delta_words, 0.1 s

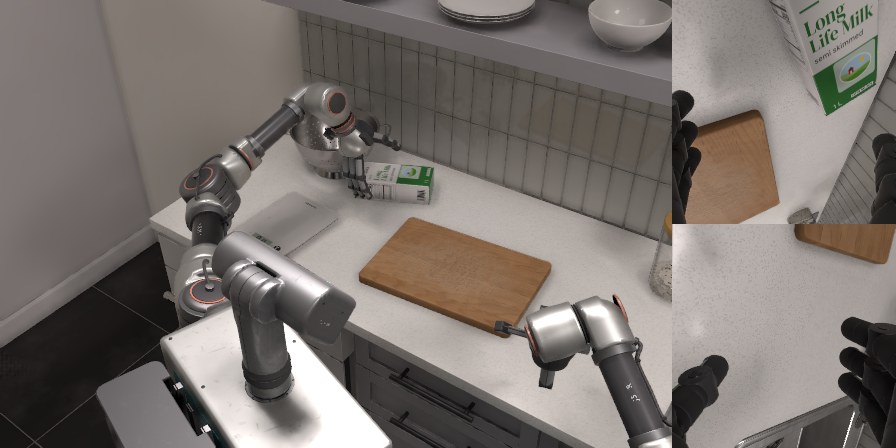R 331 1023 945, 21 79 58, 27 -62 74, 82, tips 0 -51 145, 23 48 147, 0 49 147, -23 49 147. L 48 1011 1531, 47 87 12, 60 -42 69, 126, tips 0 76 145, 23 -71 147, 0 -71 147, -23 -71 147. Base. Camera 1149, -3 61 79, 100 5 0

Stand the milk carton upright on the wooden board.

R right 0 open 1t500500500i500500500m500500500r500500500 L right 2 down 2 away 14 tipnear 2 ccw 8 tipright 2 close 2t500496501i500500500m500501500r500501500 B500500500
